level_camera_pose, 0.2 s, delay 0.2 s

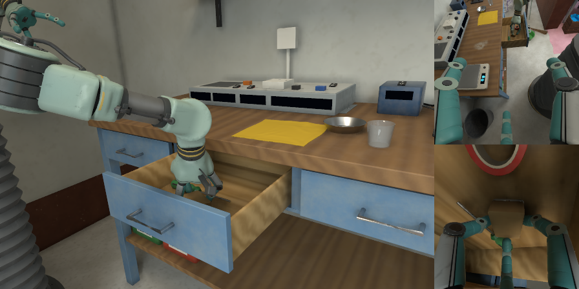R -80 351 660, -8 92 39, -100 -9 2, 51, tips 0 -36 146, 32 19 147, -24 14 144. L -588 -62 1067, 66 65 -38, -29 -25 -92, 142, tips 0 82 147, 71 -41 147, -71 -41 147. Camera 380, -2 32 95, 100 6 0
R480588415492592539400491502051t500500500i500500500m500500500 L353485517566565462471475408142t500500500i500500500m500500500

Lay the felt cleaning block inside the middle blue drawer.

R480588415492592538400491502073t500491500i508503500m484509501
